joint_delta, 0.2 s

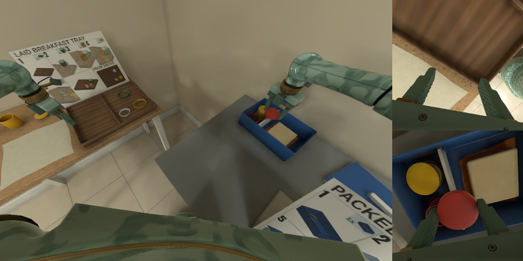R joints 93 37 -98 68 119 -95 -71, 591 -288 119, 1 -1 -100, -76 -65 0, 62. L joints 68 74 -66 64 116 -99 -2, 446 619 112, 1 0 -100, -35 -94 0, 70. Torso joints 326. Base. Head 7 54. Camera 144 8 551, 58 7 -81, 12 -99 0

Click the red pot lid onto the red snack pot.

R499501501498500502497489 L501500500503499498504500 B500504531
